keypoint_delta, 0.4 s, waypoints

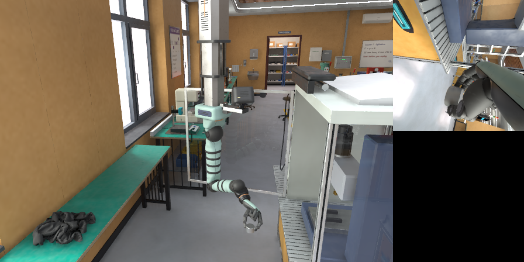R 261 908 1199, -33 61 -72, 91 -1 -42, 38, tips 16 19 125, 23 72 125, 5 72 125, -12 43 55, -28 40 50. Base. Camera 1825, -1 30 95, 100 3 0

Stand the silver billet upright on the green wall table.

R379507473472501535431501527t501520495i499489498m500490497r500500500l500499500 B500500500
